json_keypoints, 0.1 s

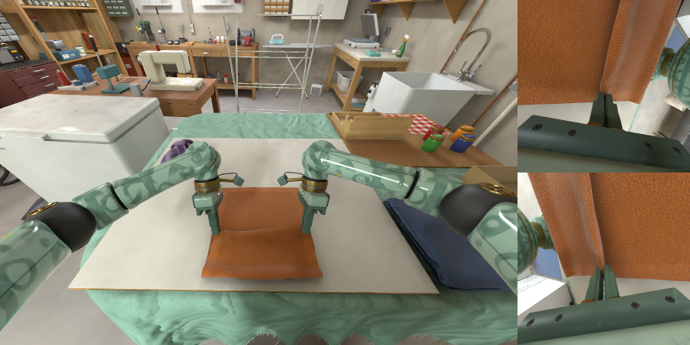R 460 -136 834, -46 11 -88, 89 1 -46, 5. L 458 125 832, -47 -10 -88, -88 0 47, 3. Base. Head 0 42. Camera 184 0 1300, 74 0 -67, 0 -100 0
{"right": {"points": [515.2, -148.8, 939.5, 448.9, -136.3, 839.5, 470.7, -136.0, 828.2]}, "left": {"points": [514.5, 137.1, 937.4, 448.0, 124.8, 837.5, 468.5, 124.9, 826.6]}, "base": [0.0, 0.0, 0.000], "head": [-0.001, 0.732]}

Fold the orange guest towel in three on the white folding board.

{"right": {"points": [515.7, -149.1, 939.3, 450.9, -136.7, 838.6, 468.6, -136.4, 829.2]}, "left": {"points": [514.2, 137.0, 937.6, 449.0, 124.8, 837.0, 466.8, 124.9, 827.5]}}
